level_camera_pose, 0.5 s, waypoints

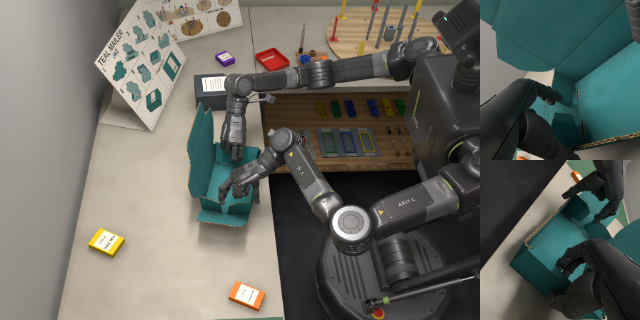R 13 1125 1014, -9 100 -2, -1 -2 -100, 23, tips 15 28 124, 23 68 125, 6 65 124, -10 40 66, -21 39 59. L 27 1100 820, -9 95 -31, 99 13 10, 86, tips 12 2 126, 23 -99 127, 6 -99 126, -10 -40 64, -21 -40 58. Base. Camera 1922, 2 75 66, 100 -2 0
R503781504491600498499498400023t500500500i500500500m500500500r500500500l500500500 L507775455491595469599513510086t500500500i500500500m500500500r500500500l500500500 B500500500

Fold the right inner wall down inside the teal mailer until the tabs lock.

R503781504492600494500494400000t504540482i498480493m499481492r500501494l500500495 L507776455493595469599511510064t503487502i500507501m500508500r500499495l500500497
